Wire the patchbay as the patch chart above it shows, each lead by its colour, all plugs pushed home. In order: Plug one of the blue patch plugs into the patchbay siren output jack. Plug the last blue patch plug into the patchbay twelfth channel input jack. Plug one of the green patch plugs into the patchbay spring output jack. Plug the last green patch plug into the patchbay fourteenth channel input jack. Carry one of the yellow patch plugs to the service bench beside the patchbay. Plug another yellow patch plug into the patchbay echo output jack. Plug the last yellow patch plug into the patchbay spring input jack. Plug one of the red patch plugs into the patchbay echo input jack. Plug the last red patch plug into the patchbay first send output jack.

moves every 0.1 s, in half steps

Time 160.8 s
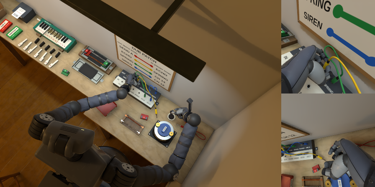C569 R554862359423559524563563545013t518527607i518566608m507543574r490540566l479539560e544844266 L503889423576560526536495407000t518464605i519444607m507455563r490457556l478458551e402856358

L501502494e500498502
L509502508e511494506
L501502506
L491502496
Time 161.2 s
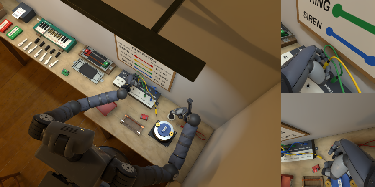C569 R554862359423559524563563545013t518527607i518566608m507543574r490540566l479539560e544844266 L504889423576560526536495407000t518464605i519444607m507455563r490457556l478458551e402855359

L497502495
L510500500
L503500505t502486493i502513493
L491502506t502488495i502511495
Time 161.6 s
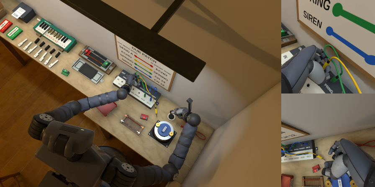C569 R554862359423559524563563545013t518527607i518566608m507543574r490540566l479539560e544844266 L504889423576560526536495407000t517464605i520444607m507455563r490457556l478458551e402855358

L491504502
L500504498i502511493
L505504497t502488494
hold
